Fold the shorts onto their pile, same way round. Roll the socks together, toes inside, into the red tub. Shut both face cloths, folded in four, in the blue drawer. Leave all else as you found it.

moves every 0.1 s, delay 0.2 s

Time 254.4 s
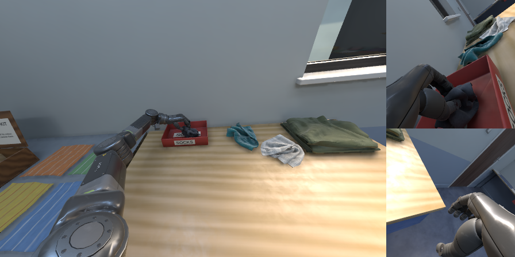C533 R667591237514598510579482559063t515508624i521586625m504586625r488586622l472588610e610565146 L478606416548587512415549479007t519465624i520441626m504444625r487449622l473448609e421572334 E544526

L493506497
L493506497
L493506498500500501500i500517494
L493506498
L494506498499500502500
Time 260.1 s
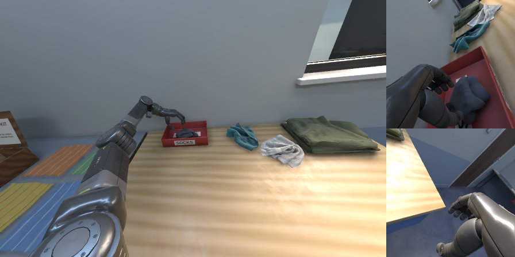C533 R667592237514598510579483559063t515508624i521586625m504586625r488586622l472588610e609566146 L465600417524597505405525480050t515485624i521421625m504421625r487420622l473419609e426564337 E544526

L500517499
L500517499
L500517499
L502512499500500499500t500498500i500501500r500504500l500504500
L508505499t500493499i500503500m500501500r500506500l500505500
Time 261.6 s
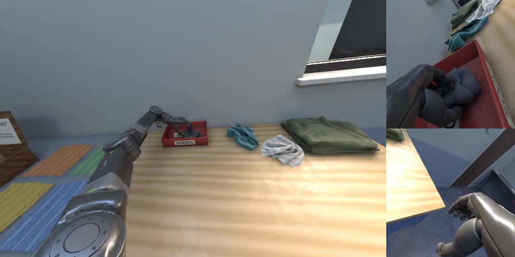C533 R667592237514598510579482559063t515508624i521586625m504586625r488586622l472588610e610566146 L476613417528596506406529481036t515477624i521427625m504425625r488430622l473428609e428571337 E544526

L512498499501500498500r500500501l499500500
L511497499500500498500t500502500i500499500r500497500l500497500
L508497499500500497500t500503500i500498500m500499500r500494500l500494500
L508497499501500497500r500494499l500494500
L508497498501500497500r500496500
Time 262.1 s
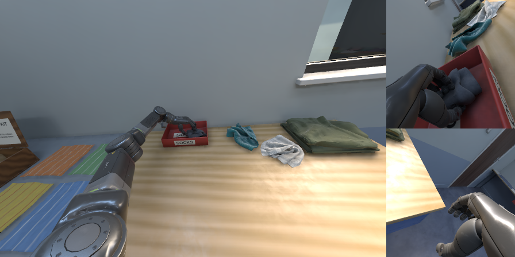C533 R667592237514598510579482559063t515508624i521586625m504586625r488586622l472588610e610566146 L483613417531595506407532481036t515478624i521427625m504426625r487431622l472429609e430572337 E544526

L508496498
L507496499501500498500
L508496499501500497500
L508496499501500497500
L508496499500500497500
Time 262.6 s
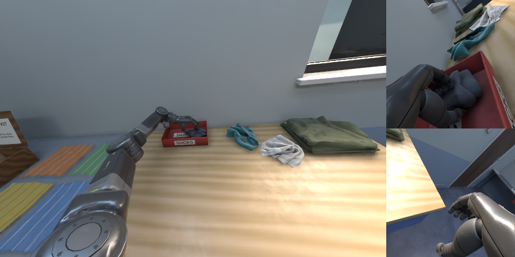C533 R667592237514598510579482559063t515508624i521586625m504586625r488586622l472588610e610566146 L487611417535593507409536481040t515481624i521426625m504425625r487425622l472423609e430573337 E544526

L508496499500500497500e501497501
L508497498501500497500e499499500
L507496499501500498500
L507497498501500498500
L506497499500500498500
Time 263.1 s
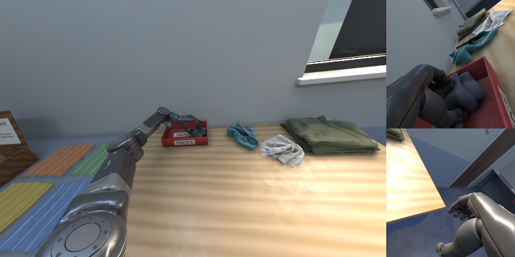C533 R667592237514598510579482559063t515508624i521586625m504586625r488586622l472588610e610565146 L491610416540591508411541482040t515481624i521426625m504425625r487425622l472423609e430573337 E544526

L503498499
hold
Lt500500501
hold
Lt500500501
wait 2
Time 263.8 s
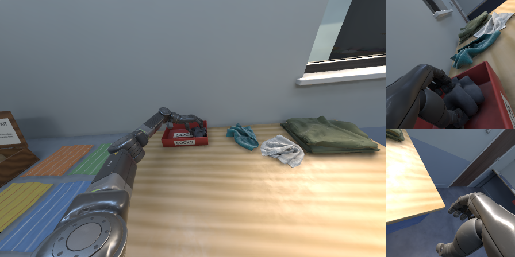C533 R667592237514598510579482559063t515508624i521586625m504586625r488586622l472588610e610566146 L494609416542590508412543482041t515482625i521426625m504425625r487425622l472423609e431574337 E544526

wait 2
Lt500499499
L498498499t500505499i500495500m500495500r500495500l500495500
L493496498t500512499i500489500m500489500r500489500l500489500
L490495498500500501500t500513499l500491500
L489495498t500507500
L490491498500500501500t500501500i500499500m500499500r500499500
L492483498500500501500i500499500l500499500
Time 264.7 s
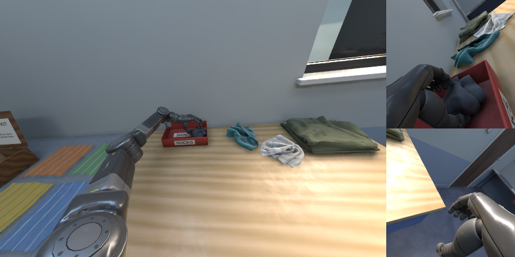C533 R667592237514598510579482559063t515508624i521586625m504586625r488586622l472588610e610566146 L491608416541591508411542482062t515492624i521416625m504415625r487415622l472413610e429573337 E544526

L495477498500500501500
L495475497500500501500
L494476497500500501500m500499500
L495476497500500501500r500499500
L494477492499497501500
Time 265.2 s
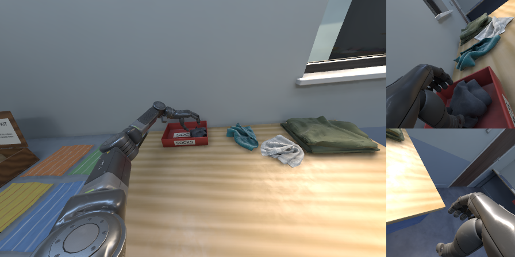C533 R667592237514598510579482559063t515508624i521586625m504586625r488586622l472588610e610565146 L487598415539592508410540482062t515492624i521414625m504415625r487415622l472412610e426569336 E544526

L493478481499491502500
L491478471500487502500
L490477465500485501500
L491477464499484501500
L492478463499484501500
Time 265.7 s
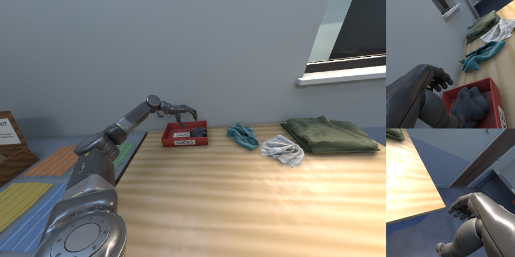C533 R667592237514598510579482559063t515508624i521586625m504586625r488586622l472588610e610565146 L484589407535593513413538469063t515492624i521414625m504414625r487414622l472412610e413564330 E544526

L492477463499484501500
L491477463499484501500e474484472
L493479468499486501500e480487475
L496487481499491500500e490494487
Le498498497
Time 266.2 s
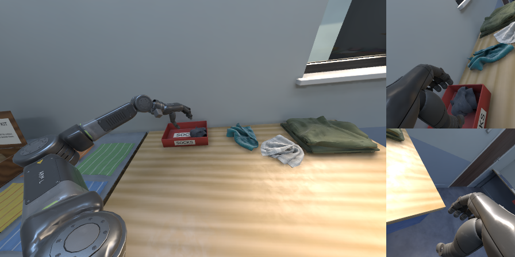C533 R667592237514598510579482559063t515508624i521586625m504586625r488586622l472588610e610566147 L479577390528594521424535445063t515492624i521414625m504414625r487414622l472412610e394554314 E544526

hold
hold
hold
B501497504
B503489513
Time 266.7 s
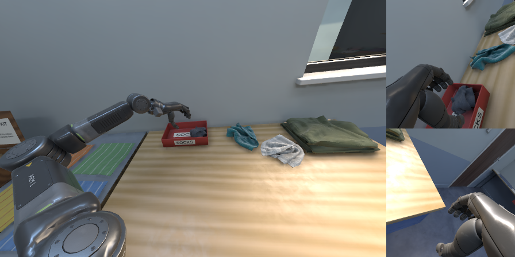C533 R667592237514598510579482559063t515508624i521586625m504586625r488586622l472588610e610566146 L478576387527594522427535441063t515492624i521414625m504414625r487414622l472412610e391552311 E544526

B506480525
B509470537
B512461548
B514455556
B517449564
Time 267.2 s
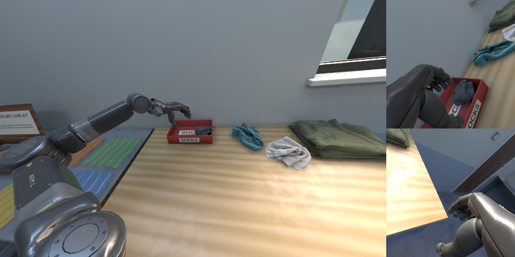C533 R668591236515598511579482559063t515508624i521586625m504586625r488586622l472588610e608565145 L479576387527594522427535441063t515492624i521414625m504414625r487414622l472412610e392552313 E544526

B519444570
B521440575
B521439577
B521439578
B521440576
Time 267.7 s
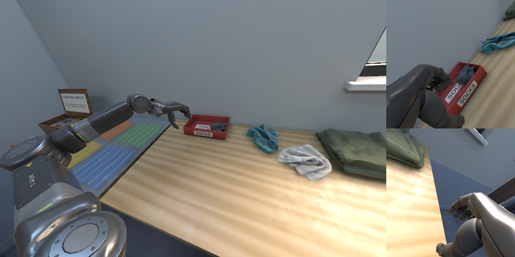C533 R667591237514598511579482559063t515508624i521586625m504586625r488586622l472588610e605566145 L479575387527594522427535441063t515492624i521414625m504414625r487414622l472412610e391552315 E544526

B520443572
B518447566
B515452560
B512460550
B510468540
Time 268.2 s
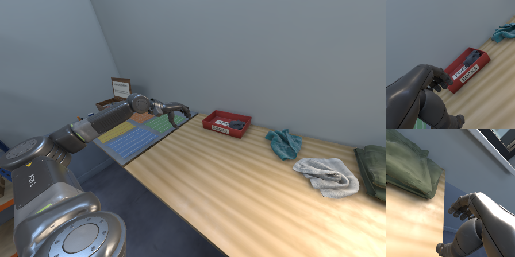C532 R667592237514598511579482559063t515508624i521586625m504586625r488586622l472588610e605566146 L478575387527594522427535441063t515492624i521414625m504414625r487414622l472412610e391552315 E544526

L497500501 B507477529
B504487517
hold
hold
hold
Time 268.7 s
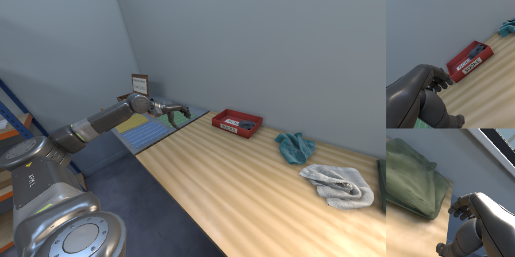C532 R666592237514598510579483559063t515508624i521586625m504586625r488586622l472588610e609566147 L478575387527594522427535441063t515492624i521414625m504414625r487414622l472412610e390552311 E544526

hold
hold
hold
E489503
E463509
